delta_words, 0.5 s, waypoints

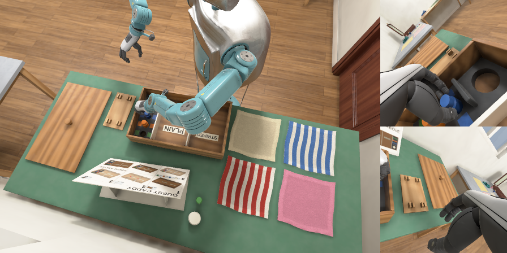R -324 850 727, 0 100 0, -90 0 -44, 50, tips 15 15 124, 21 79 126, 4 79 126. L -270 989 480, 0 100 1, 96 0 -28, 31, tips 15 -23 124, 21 -69 125, 4 -69 125. Base. Camera 1063, -4 93 37, 100 4 0

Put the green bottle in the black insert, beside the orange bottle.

R right 0 open 1t500500500i500500500m500500500 L up 14 open 1t500499500i500499500m500499500 B500500500
